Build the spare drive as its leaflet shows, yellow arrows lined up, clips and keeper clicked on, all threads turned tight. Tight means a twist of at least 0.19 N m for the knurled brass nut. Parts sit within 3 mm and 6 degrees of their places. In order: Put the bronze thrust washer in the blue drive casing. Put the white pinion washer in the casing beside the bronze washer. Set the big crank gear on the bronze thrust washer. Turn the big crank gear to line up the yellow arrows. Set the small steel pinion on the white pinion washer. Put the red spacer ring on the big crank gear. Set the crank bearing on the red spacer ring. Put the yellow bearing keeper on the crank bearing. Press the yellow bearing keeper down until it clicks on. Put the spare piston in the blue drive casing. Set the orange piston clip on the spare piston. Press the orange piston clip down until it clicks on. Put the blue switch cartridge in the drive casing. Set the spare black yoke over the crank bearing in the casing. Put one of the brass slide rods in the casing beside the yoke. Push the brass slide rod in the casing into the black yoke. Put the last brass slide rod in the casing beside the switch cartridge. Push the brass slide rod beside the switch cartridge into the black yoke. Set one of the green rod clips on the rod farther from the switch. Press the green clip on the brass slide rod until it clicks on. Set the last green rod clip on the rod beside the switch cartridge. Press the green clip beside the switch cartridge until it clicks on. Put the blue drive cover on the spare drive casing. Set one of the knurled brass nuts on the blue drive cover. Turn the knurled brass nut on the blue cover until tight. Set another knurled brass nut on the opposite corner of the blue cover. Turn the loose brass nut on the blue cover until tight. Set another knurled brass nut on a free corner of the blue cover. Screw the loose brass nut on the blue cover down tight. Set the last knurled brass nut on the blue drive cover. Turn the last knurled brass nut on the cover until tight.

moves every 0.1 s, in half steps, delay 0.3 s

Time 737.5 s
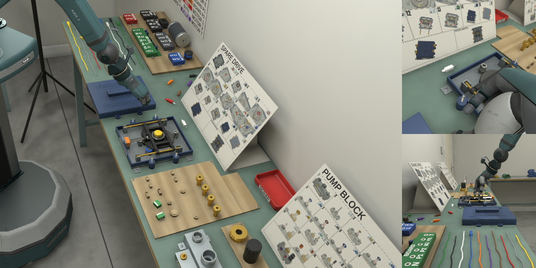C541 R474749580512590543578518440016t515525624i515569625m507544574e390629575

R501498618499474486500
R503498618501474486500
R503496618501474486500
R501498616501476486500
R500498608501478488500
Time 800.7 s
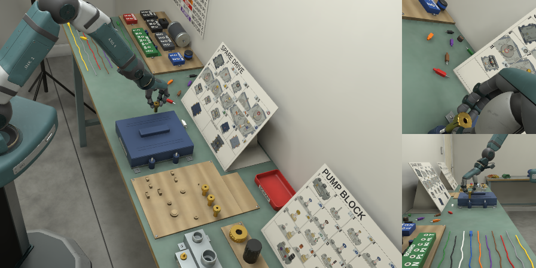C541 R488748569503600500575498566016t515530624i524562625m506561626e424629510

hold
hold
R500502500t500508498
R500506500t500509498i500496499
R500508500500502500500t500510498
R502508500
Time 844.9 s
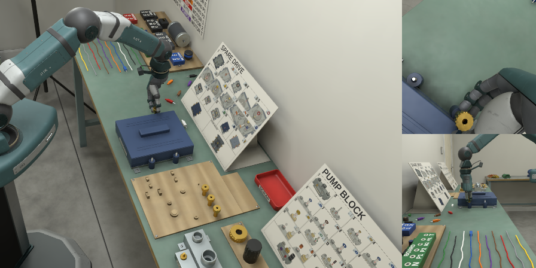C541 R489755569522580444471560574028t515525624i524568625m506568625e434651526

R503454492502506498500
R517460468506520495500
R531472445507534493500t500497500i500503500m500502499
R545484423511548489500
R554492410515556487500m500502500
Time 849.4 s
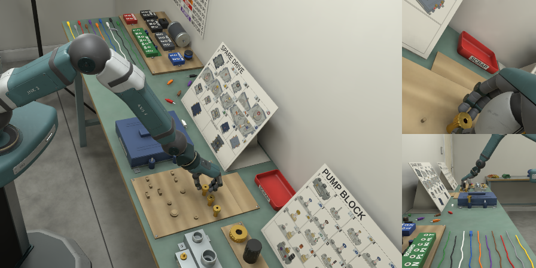C541 R536761482503600500600497503019t515529624i524564625m507564625e449641476

Rt500505499
Rt500506499i499497500m500496499
R500498500
R500486500t500507498i499496499
R498470500
R490444505t500508498m499495498
R477424512500498500500
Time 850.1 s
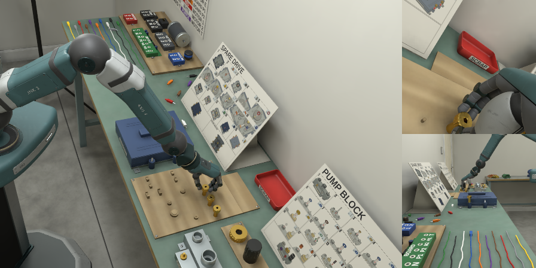C541 R536761482503600500600497503018t515530624i524563625m507563625e449641476

R453424529500494500500t500509498i500496499
R428440541500490502500t501510498m500495498
R416464550500488502500i499495499
R415480552500488502500
R424492546500490502500
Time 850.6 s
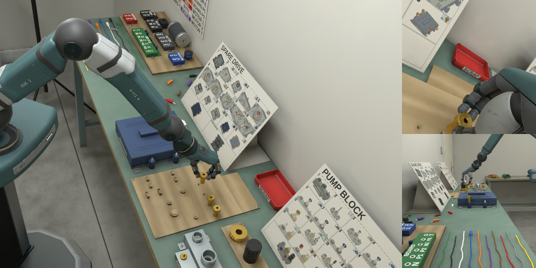C541 R529745487504600500600496506017t515530624i524562625m506563625e436628478

R434498541500490502500
R426504545500488500500
R415506552500486500500t500508498i500496499
R413510555500484502500
R420518550500484502500
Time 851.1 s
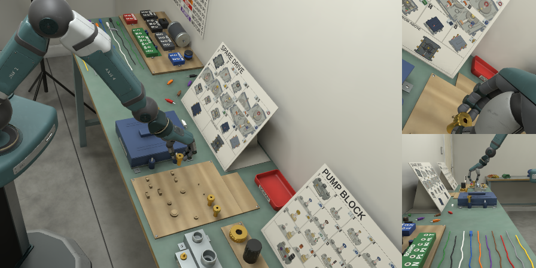C541 R511741497503600500599497514017t516530624i524562625m506563625e426621481

R445524535m500496499
R470522521500494500500t499507498i499497499
R489514511
R497506506m500496498
R500500502500500502500
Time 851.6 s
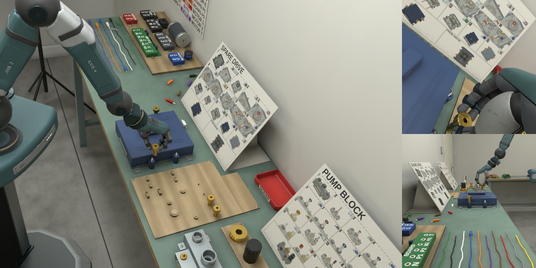C541 R491745508503600501596497527017t516530624i524562625m506563625e419617485

Rt501507498
Rt501509498m500495498
R500502500t501510497i499496499
R500506502502502500500
R500512502
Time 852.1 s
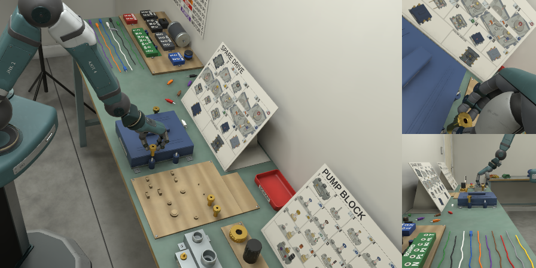C541 R490747510502600500596498528017t515530624i524562625m506563625e420618486

R500514502
R500514500
R500510500
hold
hold
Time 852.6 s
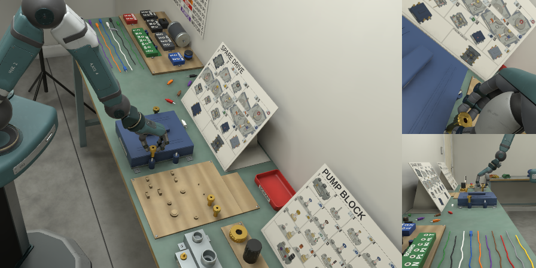C541 R490749510502600501596497527017t515531624i524562625m507563625e423619487

hold
R500502498
R500504498502502498500
R500506498504504498500
R500506498
hold
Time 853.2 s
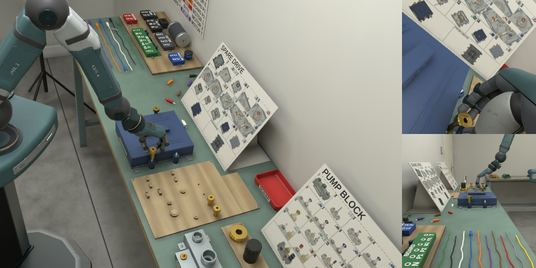C541 R490751510503600502596497527017t515531624i524562625m507563625e424620487

hold
hold
R498504500
R500508500
R500508500
R500506500
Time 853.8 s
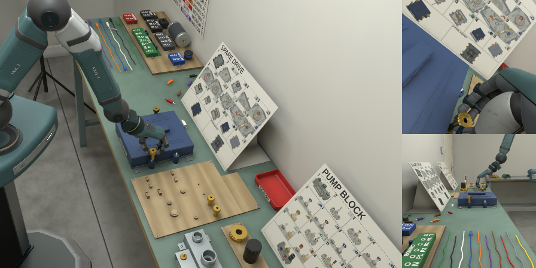C541 R490751510504600503597496525017t515531624i524562625m507563625e425621487

hold
R500502498
hold
hold
Rt500507499m500496499
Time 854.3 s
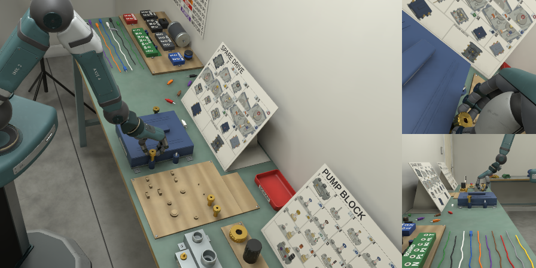C541 R490753510504600503597496525017t515530624i524562625m507563625e426621487

R500502500t500502500i500499500m500499500
Rt500499500i500501500m500501500
Rt500497500i500503500m500503500
Rt500496500i500504500m500504500
hold
Rt500499500i500503500m500502500
hold
Rm500501500
Rt500499500
hold
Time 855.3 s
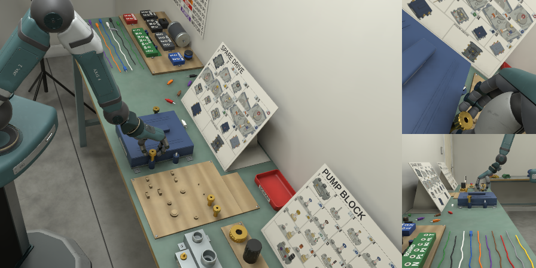C541 R490753510503600503597496525027t515526624i524568625m507568625e426622487

hold
R502498500495496507500
R504496502489490513500
R504496504484486520500
R505494506482482524500
R507494505482480526500
R507494505482480526500
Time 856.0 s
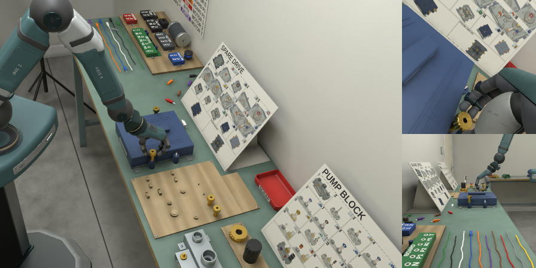C541 R490753510495600496595506531028t515525624i524568625m507568625e426621487

R507494505483478528500
R505494506483478528500
R505494506485478528500
R504496504487478527500
R505496506487478527500
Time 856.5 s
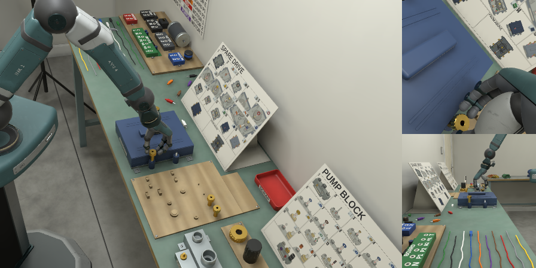C541 R491751510476595479584531544028t515525624i524568625m507568625e428623489

R505496506489478527500
R504498504490480523500
R502498502494484519500
R502498502497492510500
R500500500498498504500
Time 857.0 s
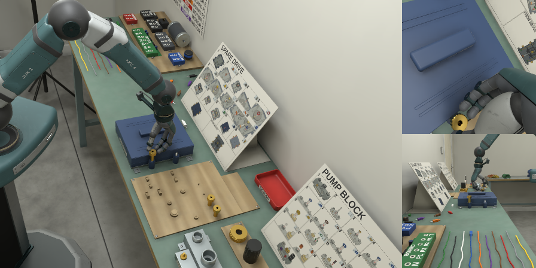C541 R491750511459583461562556554028t515525624i524568625m507568625e436630493

R500500500
hold
R500500500500494500500
R493500507500462500500
R485500513500430500500
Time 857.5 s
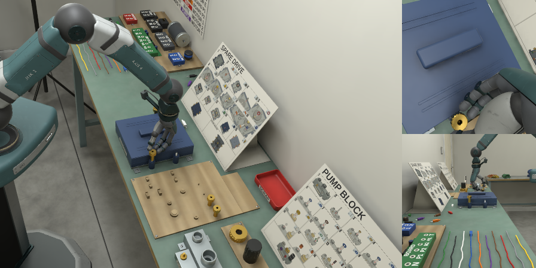C541 R491750511457580458557560556028t515525624i524568625m507568625e437632493

R477498512500412500500
R472498505500408500500
R472500497500408500500
R475502490500414500500
R490504485500448500500
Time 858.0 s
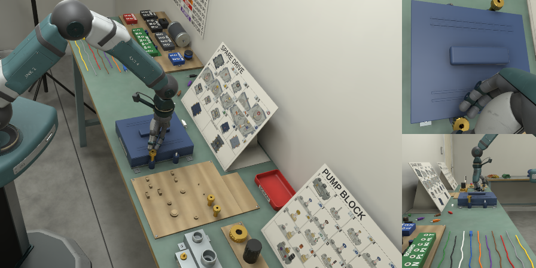C541 R489750513482580442523560576028t515525624i524568625m507568625e435630495

R508504483500490500500
R517504492500544500500
R518502498500586500500
R518500500500606500500
R518502494500610500500m499496499
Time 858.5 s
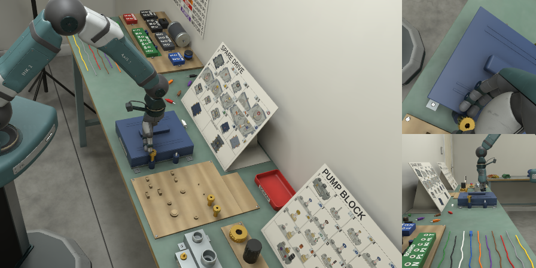C541 R487750510508580440489560579029t515525624i524568625m507570626e432628495

R515502490500612500500
R511502487500612500500m499495499
R505500485500612500500m499495499
R500500484500612500500m499494499
R498500484500612502500
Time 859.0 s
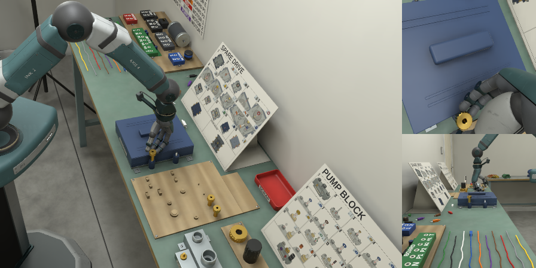C541 R490750511457580458557560556029t515525624i524568625m507571626e436631493

R498502482500612502500m500493499
R494502482500610500500i500497500
R489500485500610500500m500494498
R485500487500610502500i499497499
R481500490500612502500i498496499
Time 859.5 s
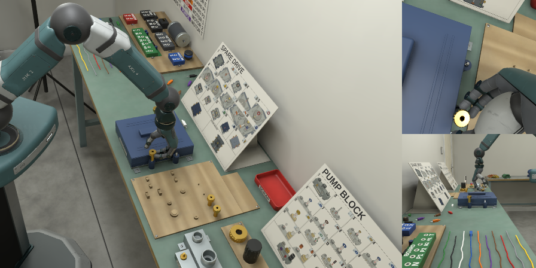C541 R490750509443580518576560476029t515525624i524570626m506569626e435629488

R477500494500612502500
R476500502500610502500i499495499m500501500
R477500510500610502500i499494499m500504501
R482500518500612500500
R486502523500612500500i499493499
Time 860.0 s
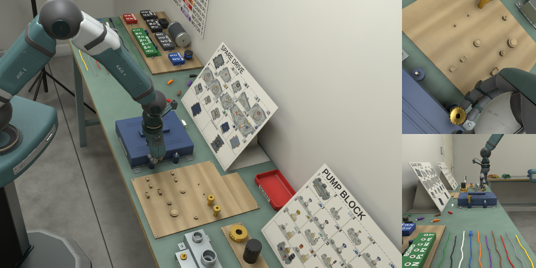C541 R488750509478580556530560426027t515525624i524571626m506564624e431625486

R495500527500610500500i499492499
R505500530500610500500
R511500527500604500500i499492498
R512500519500566500500i499491498
R509500509500526500500
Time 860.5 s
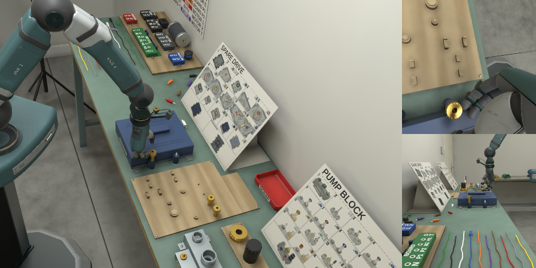C541 R486750513534580550455560434029t515525624i524571626m506568625e426622489

hold
Ri500493499
hold
R496498504
R488496503500490498500
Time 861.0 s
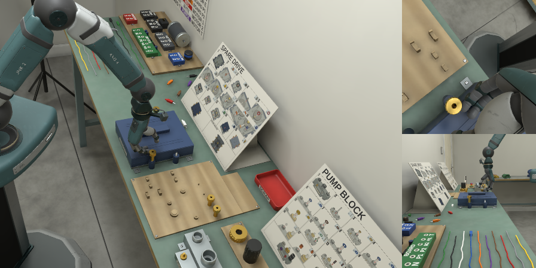C541 R488750515550580533433560456028t515525624i523568625m506568625e427623493

R485496489500452500500i501496499
R487498471500412500500i501503500
R496500462500390500500i501506501
R506500461500386500500
R517500468500386500500
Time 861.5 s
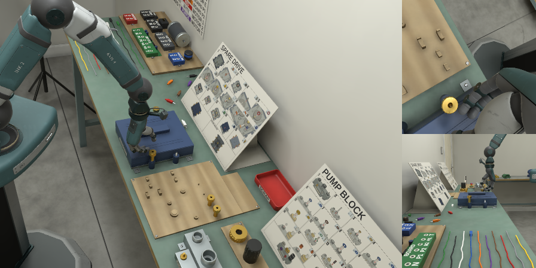C541 R485750514537580547450560437025t515525624i524563624m506568625e425621490

R524500476500384500500
R531500485500384500500
R534500495500386500500
R531500505500386500500
R525500514500384500500
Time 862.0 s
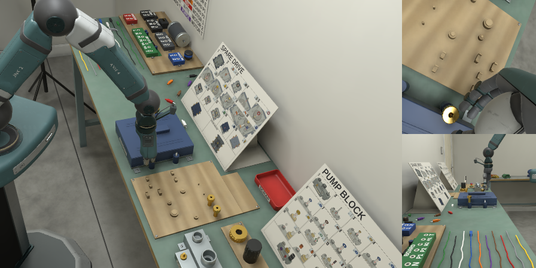C541 R487750507478580556528560425027t515525624i524568625m506568625e430624485

R520500520500384500500
R514500525500386500500
R505500528500386500500
R497498526502386498500
R490498525502386498500
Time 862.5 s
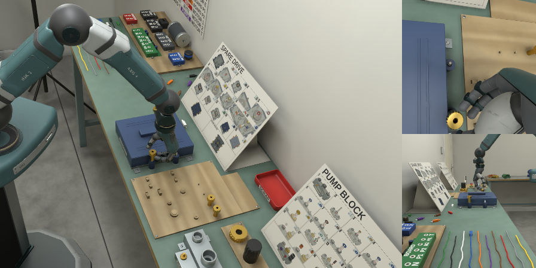C541 R492750508441579516576561479027t515525624i524568625m506568625e436629487

R486500523500384500500
R482500518500386500500
R477500512500386500500
R470498503500386500500
R469500495500386500500
